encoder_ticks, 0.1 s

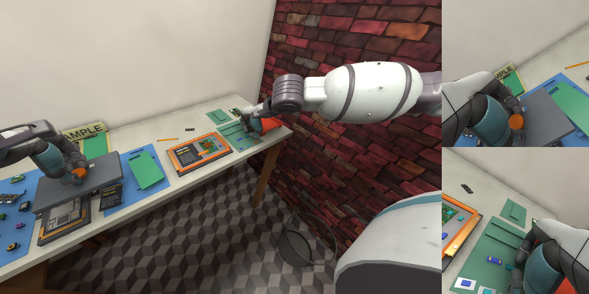R joints -10 93 38 132 54 -62 62, 609 -409 11, -1 0 -100, 99 -14 -1, 4, tips 24 41 134, 26 75 136, 9 55 93. L joints 123 57 -78 136 58 -88 77, 629 143 118, 2 -3 -100, -100 0 -2, 27, tips 21 -35 154, 34 -82 154, 8 -82 154. Torso joints 276. Base. Camera 248 -43 428, 60 -38 -70, -53 -85 0
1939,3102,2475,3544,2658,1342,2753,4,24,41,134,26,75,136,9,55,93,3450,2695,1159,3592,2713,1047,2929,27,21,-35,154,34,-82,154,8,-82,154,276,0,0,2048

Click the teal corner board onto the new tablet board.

1933,3108,2468,3541,2647,1353,2762,4,25,40,134,26,75,136,9,55,93,3451,2696,1159,3592,2714,1047,2929,13,22,-45,151,33,-77,153,9,-78,153,276,0,0,2048
